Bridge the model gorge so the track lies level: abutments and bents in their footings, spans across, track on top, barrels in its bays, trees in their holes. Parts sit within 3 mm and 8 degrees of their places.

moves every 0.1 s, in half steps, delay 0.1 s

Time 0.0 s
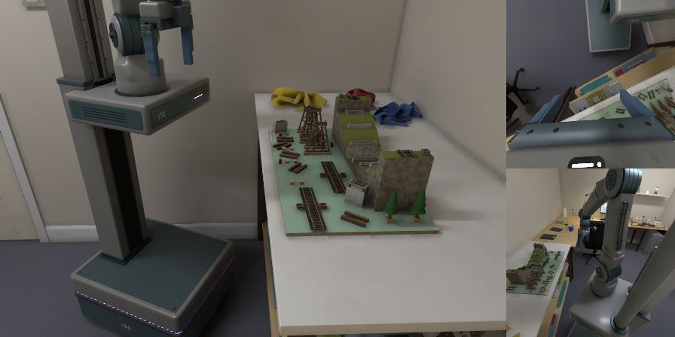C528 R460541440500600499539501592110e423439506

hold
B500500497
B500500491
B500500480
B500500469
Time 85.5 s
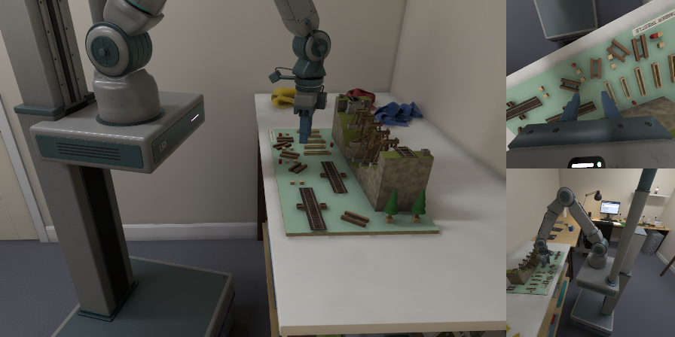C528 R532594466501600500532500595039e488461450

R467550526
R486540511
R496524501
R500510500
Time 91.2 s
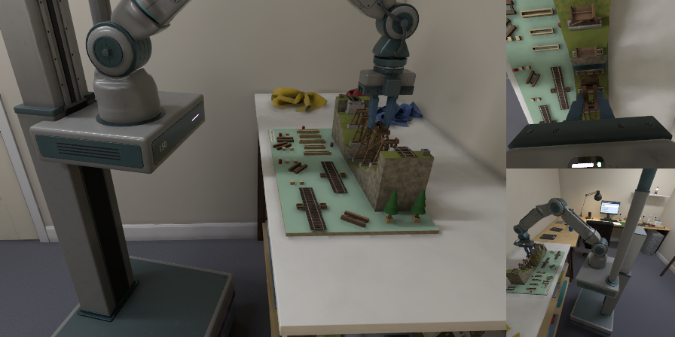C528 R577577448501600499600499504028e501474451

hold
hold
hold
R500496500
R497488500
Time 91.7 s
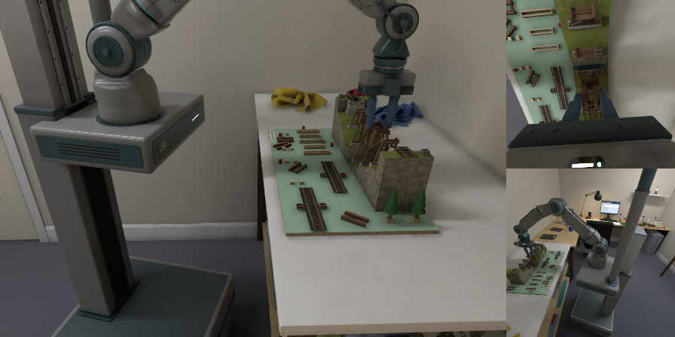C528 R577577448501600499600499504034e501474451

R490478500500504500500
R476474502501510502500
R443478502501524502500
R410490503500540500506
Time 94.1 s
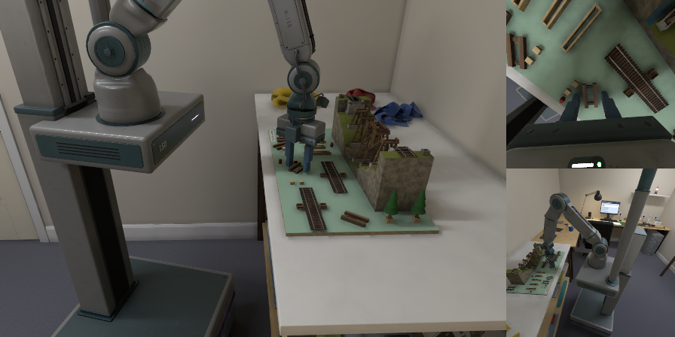C528 R531607450500600500579500438040e496468455

hold
R500500500500500500481
hold
hold
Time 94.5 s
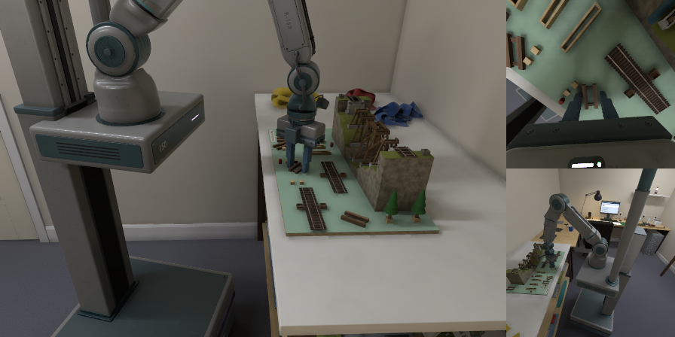C528 R531607450500600500579500438025e496468455

hold
hold
R500500500500500500494
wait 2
R500490500
R500476500
R500446500
R500420500500498500500
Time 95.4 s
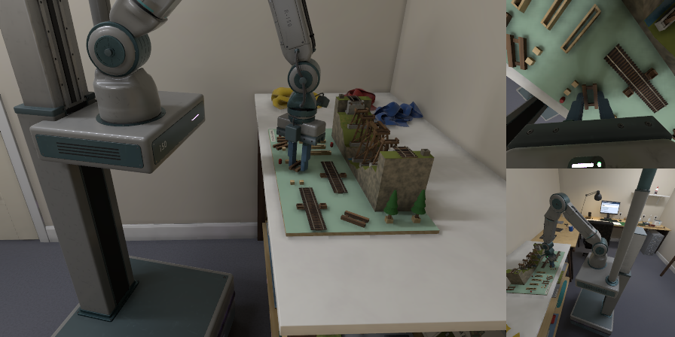C528 R531604450500600500579500438025e492464456

R507400497500496500500
R522396492500490500500
R556402483500476500500
R587414474498462501500
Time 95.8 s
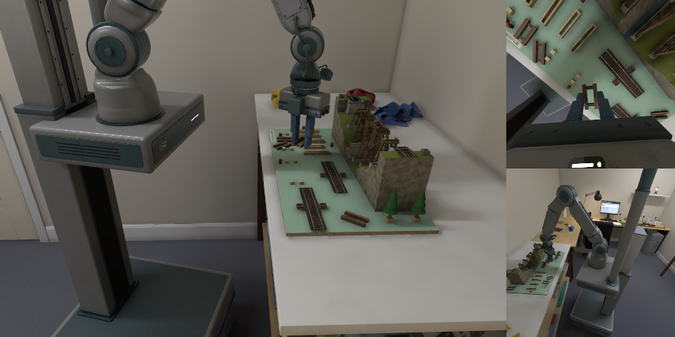C528 R534583449501600500582499443025e480455456

R610442465498452501500e528522467
R622468460500448500500
R625490458500446500500
R621498459502448499500
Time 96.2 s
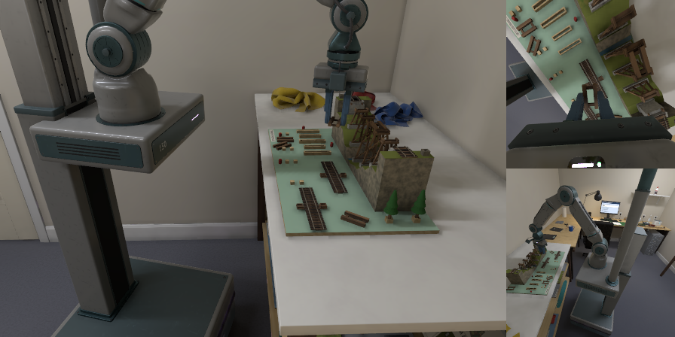C528 R557572442500600500596500473025e489462449

R602502467500456497500
R580502474500466497500
R547504485499478498500
R522506495
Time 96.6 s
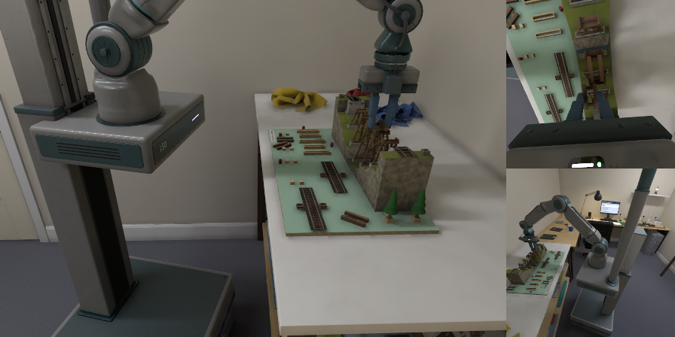C528 R576572435501600500600499502025e499473444

hold
hold
hold
hold
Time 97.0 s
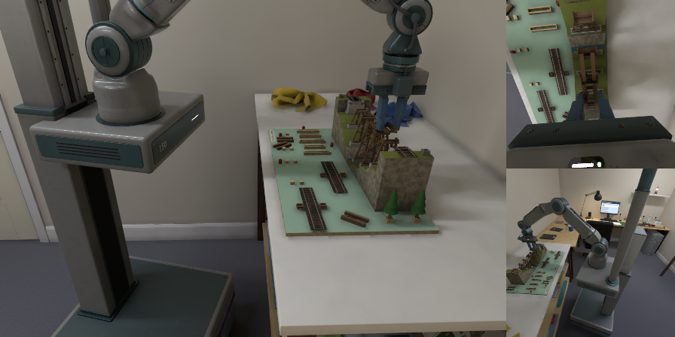C528 R578573435501600499600499504025e500474444

R500502500
R500504500
R500510500
R498516501
R498518501
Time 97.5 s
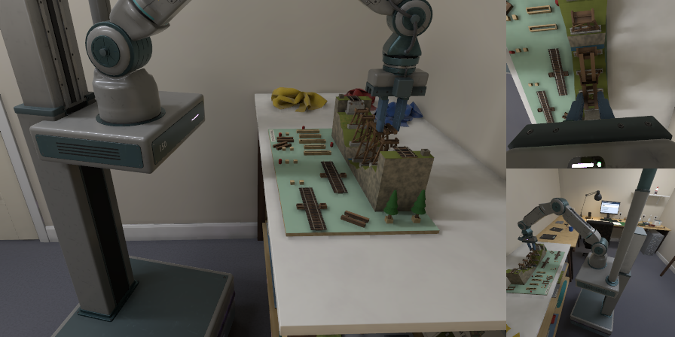C528 R578574435501600499600499504025e500475444

R500516500
hold
hold
R500500500
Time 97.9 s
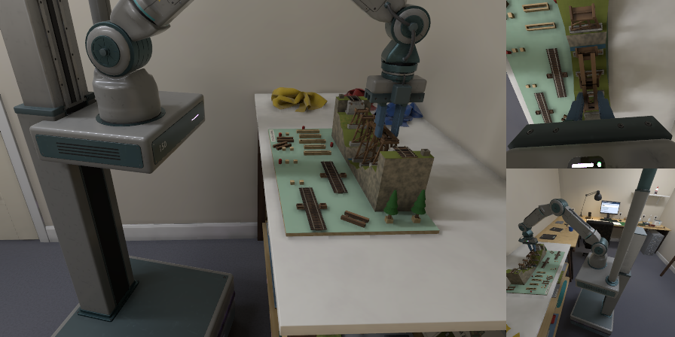C528 R578577435501600499600499504025e501476444

hold
hold
R500500500500500500515
R500500500500500500509
hold
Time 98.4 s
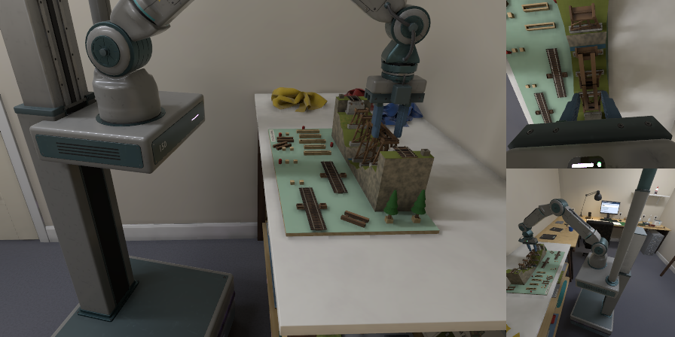C528 R578577435501600499600499504037e501476444

hold
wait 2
R500494500
R500482500
R496474495500496500500
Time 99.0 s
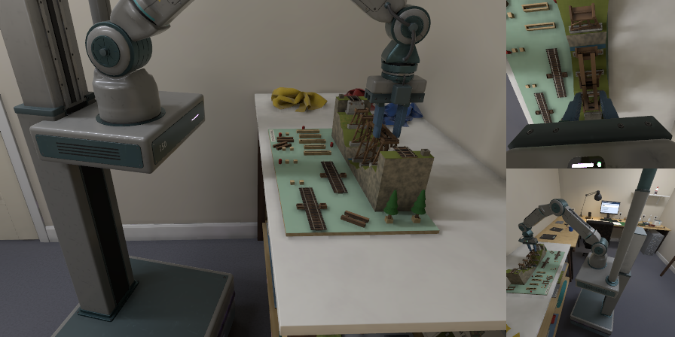C528 R578577435501600499600499504034e501475444

R493476488498492501500
R480484465497478500500
R464494436494458499500
R446498408490442498506
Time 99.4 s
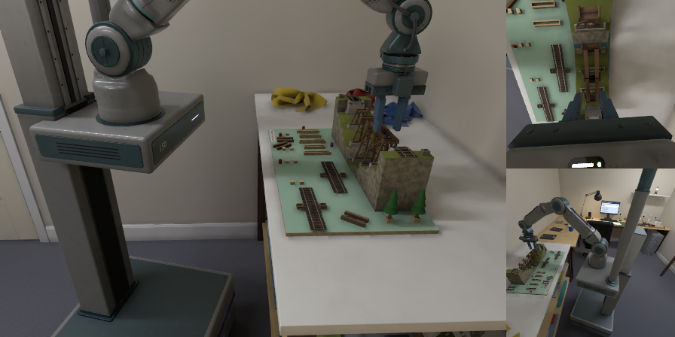C528 R575572431501600498599499516034e497471441

R437500394490432498500
R436498389491426495500
R436498389492426493500e439472428
R443508404492436493500e446482433
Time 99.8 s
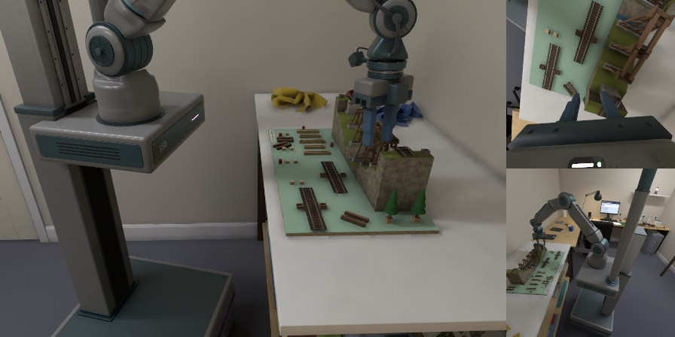C528 R562572409506600492580500560040e486465429

R457522427495450494500e464496446
R475546456497468497500e490514462
R489572480499486498500e517530473
R496588495e533540481
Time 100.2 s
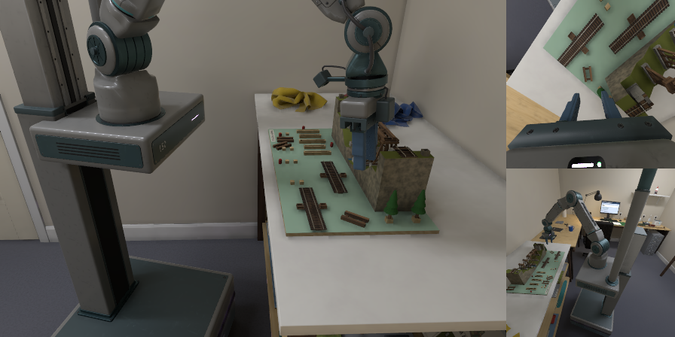C528 R555579396512599492557499582040e483467420

R501586502
R500566500
R500540500
R499518498
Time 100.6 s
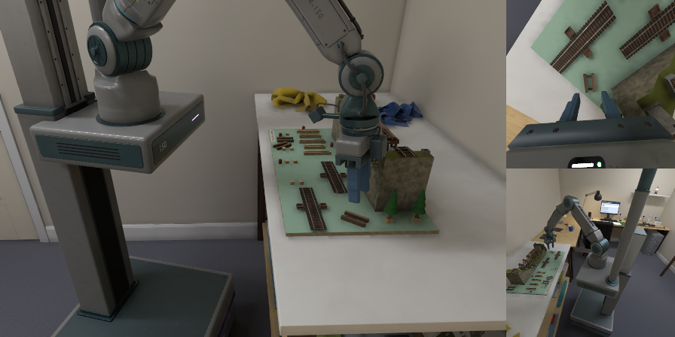C528 R555595396512599492557500582040e489474418

hold
hold
hold
hold
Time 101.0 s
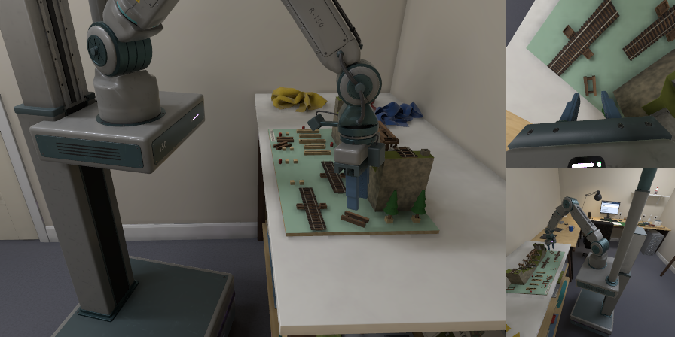C528 R554596395512599492557500582040e489474418

R500504500
R500512500
R500528500
R502538499
R502542499497498500500
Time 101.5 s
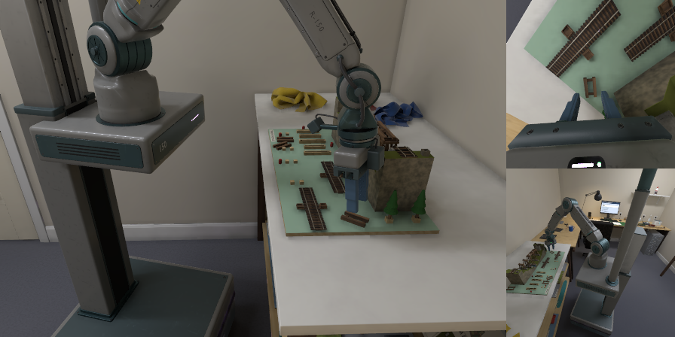C528 R554600395512599492557500582040e491477417

R500536500
R498524501
hold
R500502500
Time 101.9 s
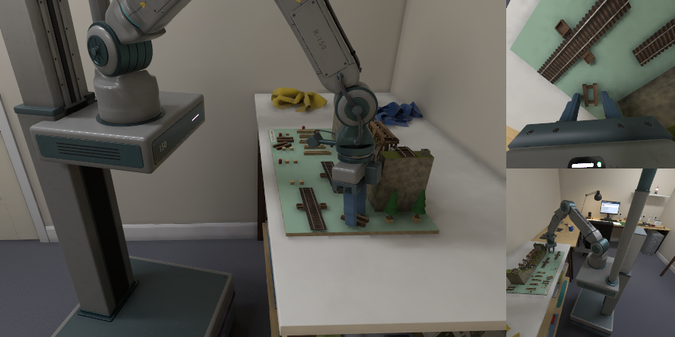C528 R555606395512599491556501583040e494480417

hold
R500500500500500500481
hold
hold
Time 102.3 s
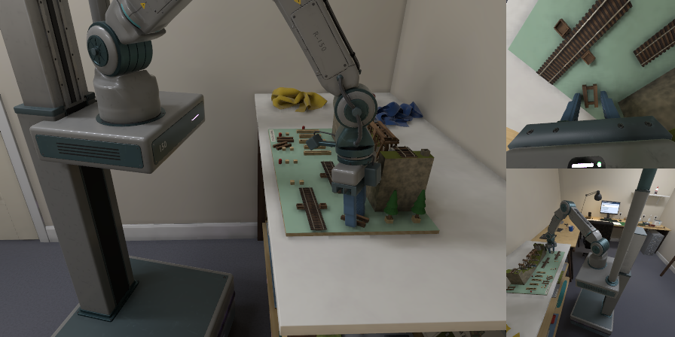C528 R555606395512599491556501583025e494480417

hold
R500500500500500500494
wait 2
R500490500
R500474500
R500446500
R500420500
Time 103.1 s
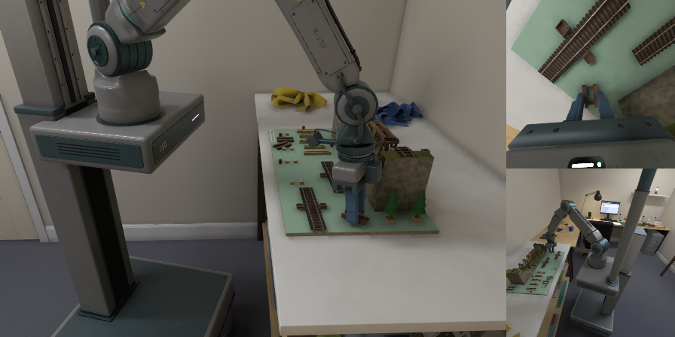C528 R555603395513599491556501583025e492477418

R500402500
R504394505500504500500
R515394516500518500500
R530400535501534502500e484464544
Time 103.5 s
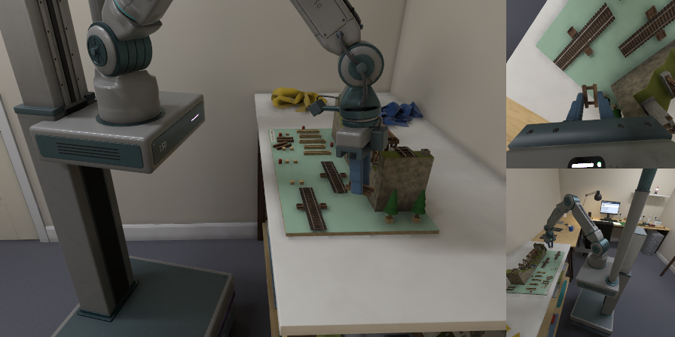C528 R555583396513599490558500581025e484466423

R547420555501552502500
R561446569501566502500
R570474577500576500500
R569496578500576500500
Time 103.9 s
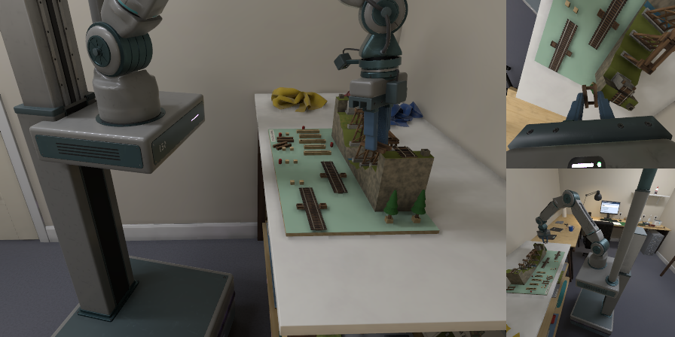C528 R565568408508599488585500552025e489466435

R561514569500568500500
R549522558502558499500
R532522536502538499500
R515514516499518498500
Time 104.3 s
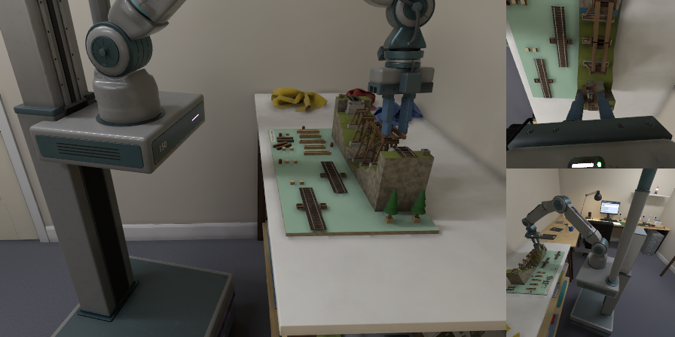C528 R577570421502599486600500509025e499474445

R504506505
hold
hold
hold
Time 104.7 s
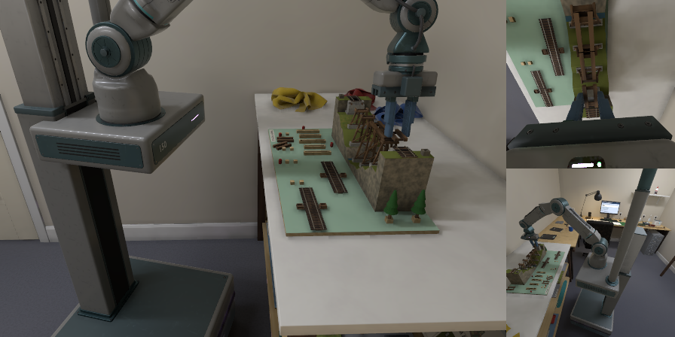C528 R578572422502599485600499505025e500474446

R500502500
R500504500
R500512500
R500516500
R500520500
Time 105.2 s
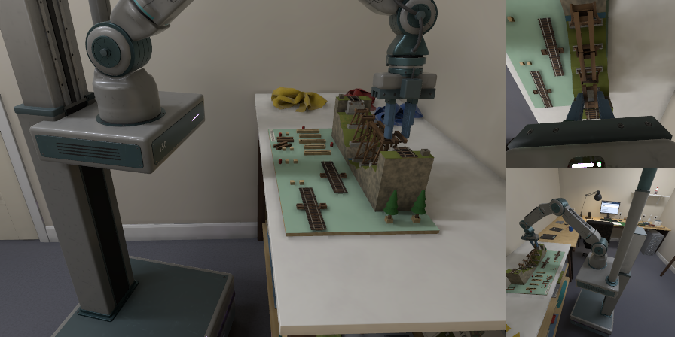C528 R578574422501599485600499505025e501475445

R500518500
R500514500500502500500
R500508500
hold
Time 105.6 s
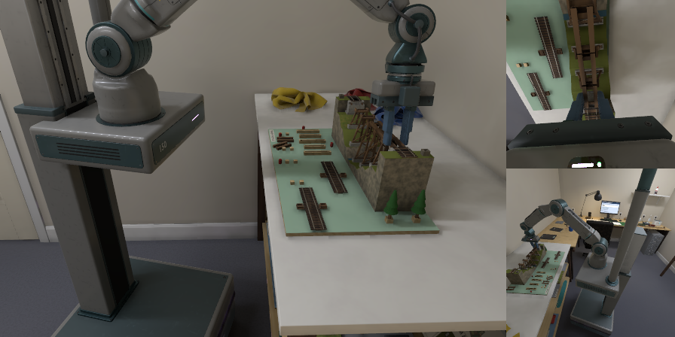C528 R578577422501599485600499504025e502476445

hold
R500500500501500502515
R500500500501500502509
hold
hold
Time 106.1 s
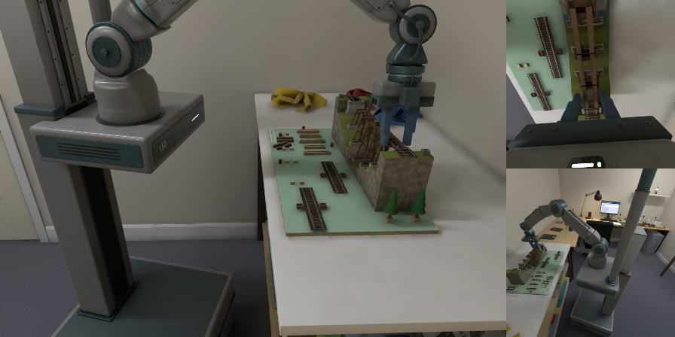C528 R578577422501599486600500504034e502477445

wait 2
R500498500
R498488501500498500500
R495476507502496499500
R485470525506486501500
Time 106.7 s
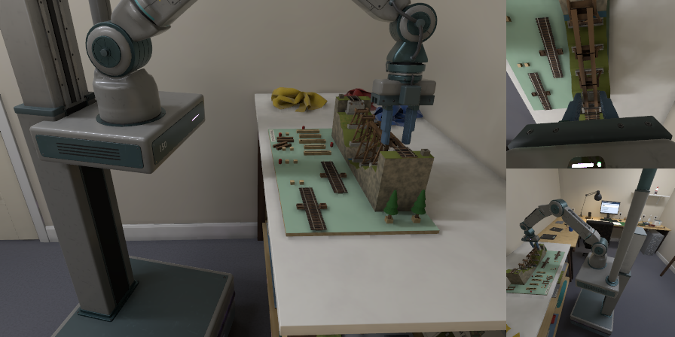C528 R578574423501599486600500506034e501475445

R472470551513472503497
R453482582519454505507
R438496604526440507500
R428512615527434511500e471474480
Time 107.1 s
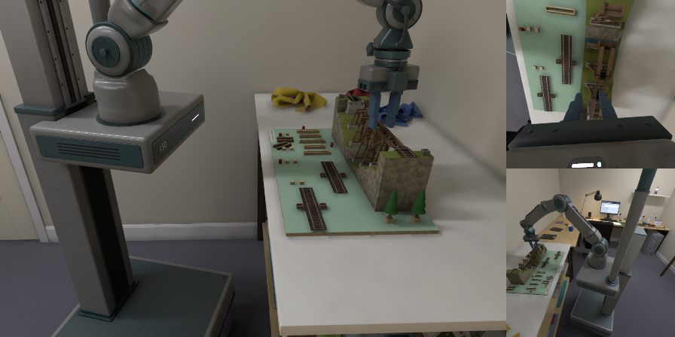C528 R569571438500600499594500535031e494467445

R427526616528432516500
R424540616526432520500
R422550617525432521500
R421552615522432524500
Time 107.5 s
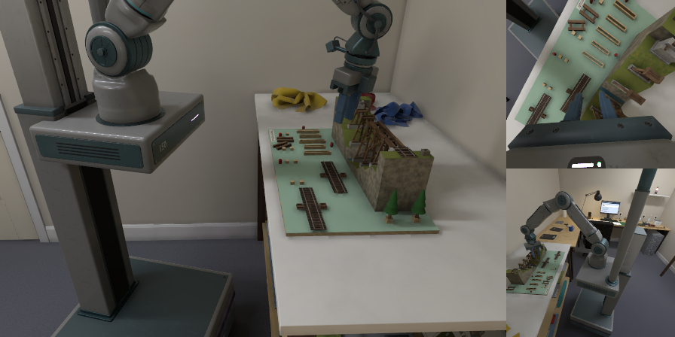C528 R554578462485598513567500574031e493468442

R421552613519432526500
R420552611515432529500
R422552607511434530500
R429552593507440528500
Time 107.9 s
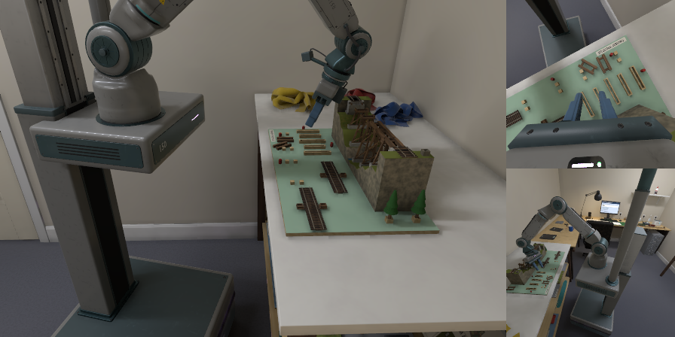C528 R537589485460591510524500597031e503477449

R441550576503448523500
R461548550503466516500
R480544526502484509500
R492530506500496503500
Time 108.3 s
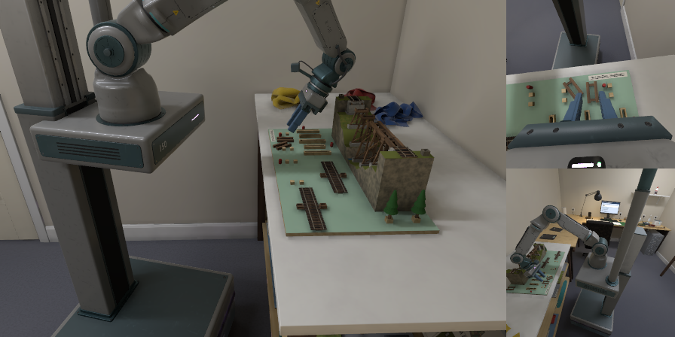C528 R529599496448585499498500600031e510487458

R497516500
R500506500
hold
hold
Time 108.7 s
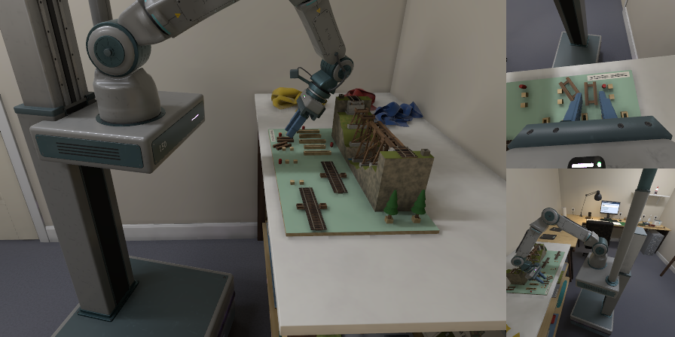C528 R529602496448585499498500600031e511489459

hold
R500506500
R500512500
R500520500
R500520500
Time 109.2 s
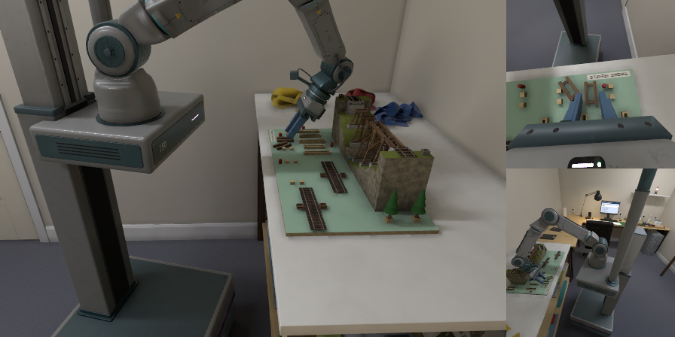C528 R529603496448585499498500600031e512490459

R500514500
R500506500
hold
R500500500500500500490
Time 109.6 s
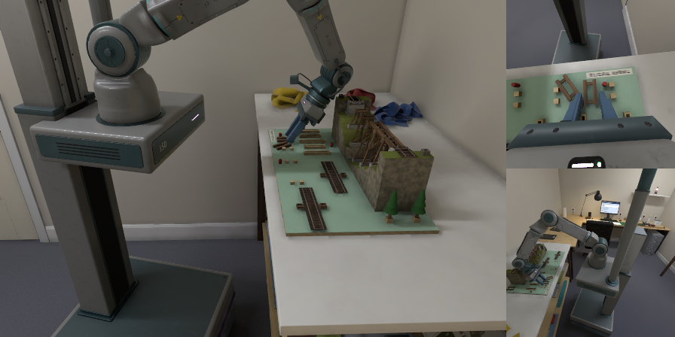C528 R529606497448585499498500600031e512492459

hold
hold
hold
R499500498500500500494
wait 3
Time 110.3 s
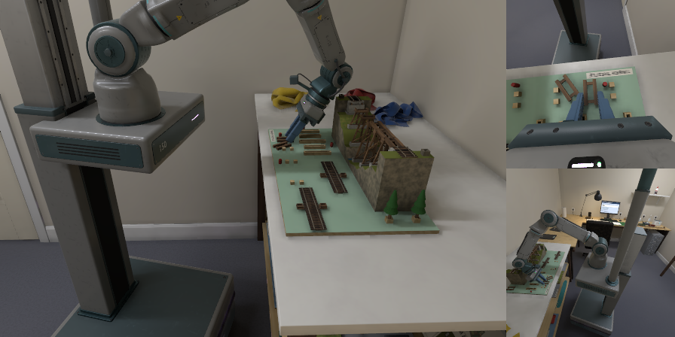C528 R528606496448585499498500600025e512492459

R502490499
R504476499500504500500e493486488
R518446493500516500500e484470474
R533420484500532500500
R554400474500552500500
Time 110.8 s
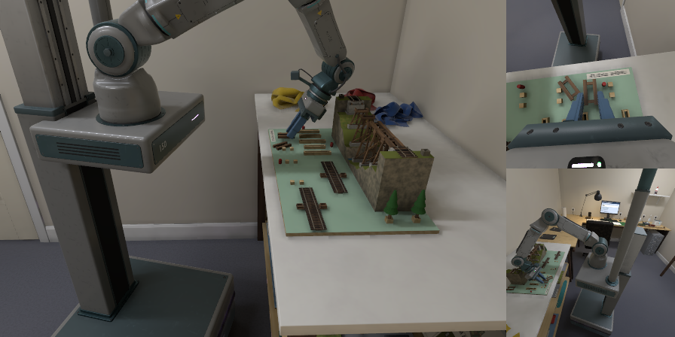C528 R531598496448586503505500600025e509486455

R569396467501568502500
R581402463501576502500
R583416459501578502500
R583444459500578500500
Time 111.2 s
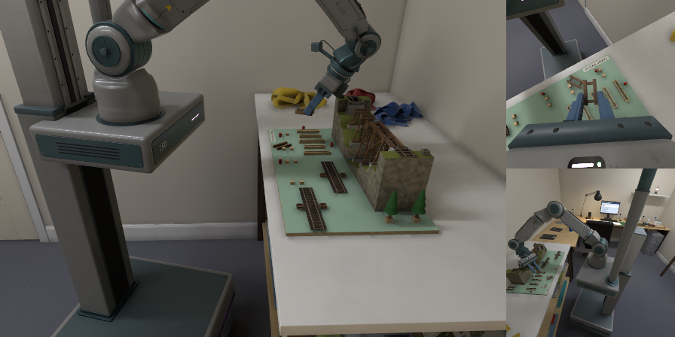C528 R545578489455585527551500586025e503478446

R584472458500578500500
R587492458500578500500
R586498456500578500500
R580500459500574500500e496504473
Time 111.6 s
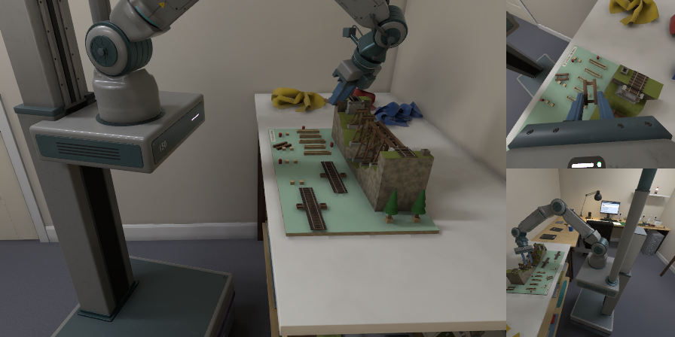C528 R563572480476585547589500546025e502478440

R572502462500566497500e497504477
R551504471500546497500
R529506485499526498500
R511504494500510500500
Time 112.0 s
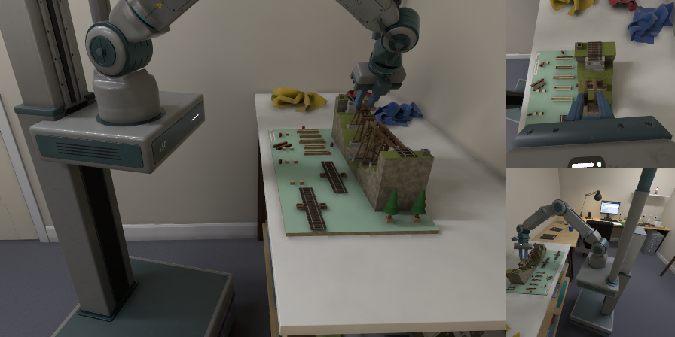C528 R575572473497585553600499507025e501479436

hold
R500500500500500500500
hold
R500500503
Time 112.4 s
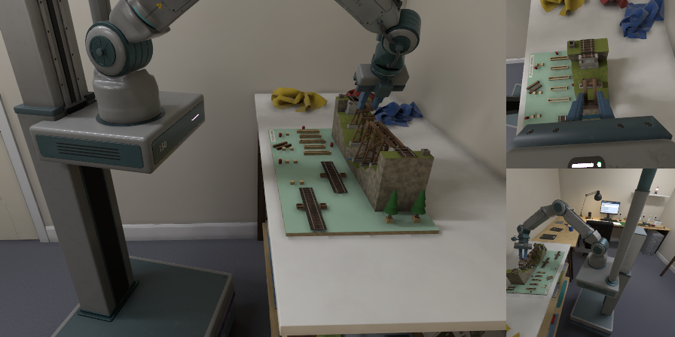C528 R576573473498585553600499505025e501479436

R500496513
R499490527
R497490551
R496494565
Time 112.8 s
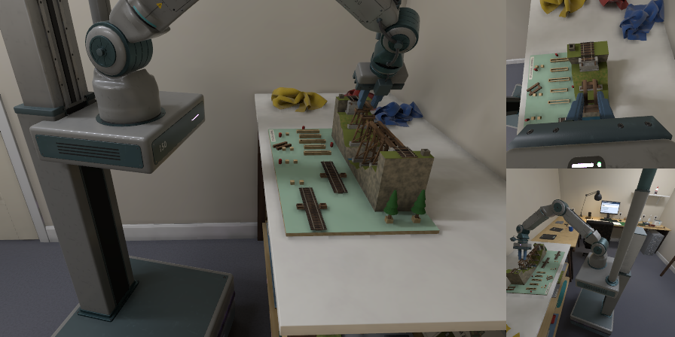C528 R576572476498585552600499505025e501478439

R497498554
R500498528
R499498508
hold
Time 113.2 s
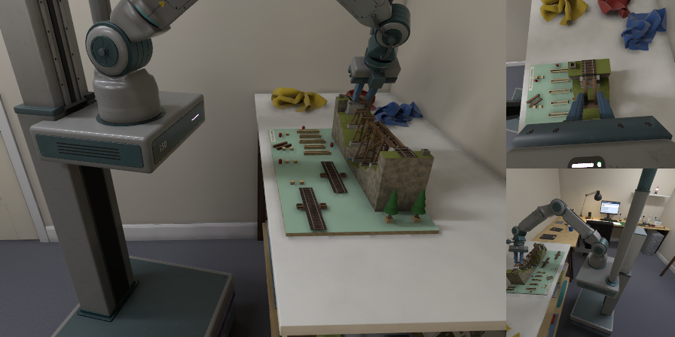C528 R576571485498585552600499505025e502477443

hold
hold
hold
R499500498
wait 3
